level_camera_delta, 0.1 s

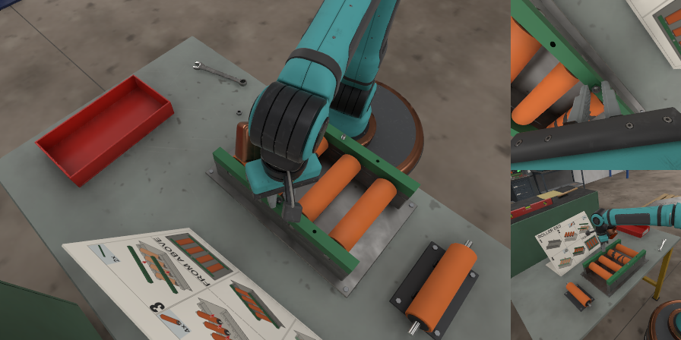R 35 547 258, 0 100 0, -95 0 -31, 20. Camera 650, -2 86 50, 100 2 0

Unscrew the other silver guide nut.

R500500500500500500500
